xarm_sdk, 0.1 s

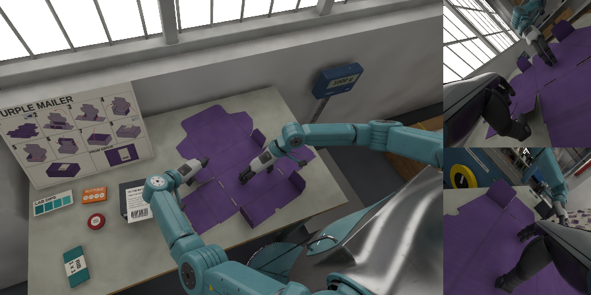R 426 -14 16, 2 3 -100, 19 98 4, 96, tips 17 -8 122, 21 106 124, 5 101 126. L 551 157 28, 10 -38 -92, -22 89 -39, 29, tips 15 -17 107, 16 -77 107, 6 -43 74. Base. Camera 194 362 881, 40 -34 -85, -58 -81 5
right.set_servo_cartesian([425.6, -13.9, 16.0, 177.9, 0.7, 169.1])
right.set_gripper_position(850)
right.move_thumb(17.3, -8.3, 121.9)
right.move_index(21.1, 105.9, 123.7)
right.move_middle(4.7, 100.8, 126.2)
left.set_servo_cartesian([551.0, 157.2, 27.9, -156.8, 0.4, -165.9])
left.set_gripper_position(255)
left.move_thumb(15.4, -16.7, 106.7)
left.move_index(16.3, -77.5, 107.4)
left.move_middle(6.1, -43.5, 74.1)
base.move(0.0, 0.0, 0.0)

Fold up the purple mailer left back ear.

right.set_servo_cartesian([424.6, -16.9, 4.1, 180.0, 0.2, 169.3])
right.set_gripper_position(847)
right.move_thumb(14.3, -7.3, 121.9)
right.move_index(21.1, 106.8, 123.7)
right.move_middle(2.7, 111.8, 125.2)
left.set_servo_cartesian([550.5, 151.0, 28.0, -156.4, 0.0, -165.9])
left.set_gripper_position(239)
left.move_thumb(18.9, -17.9, 105.9)
left.move_index(15.8, -77.6, 107.5)
left.move_middle(6.1, -43.5, 74.0)
base.move(0.0, -0.1, 0.0)
